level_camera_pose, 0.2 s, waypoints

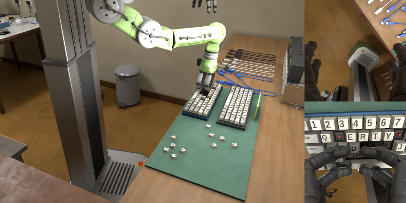R 240 541 1002, -6 100 2, -43 -1 -90, 14, tips 18 -15 131, 18 16 131, -18 14 131, -18 -14 130. L 276 262 1387, 0 100 0, 39 0 -92, 126, tips 18 74 147, 18 -74 147, -18 -74 147, -18 74 147. Base. Camera 1378, 0 52 85, 100 0 0
R560635501494600502457499410014t500500500i500500500m500500500r500500500 L569566597500600500539500408126t500500500i500500500m500500500r500500500 B500500500

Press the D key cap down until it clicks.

R560634501494600502457499410004t500505500i500495500m500495500r500504500
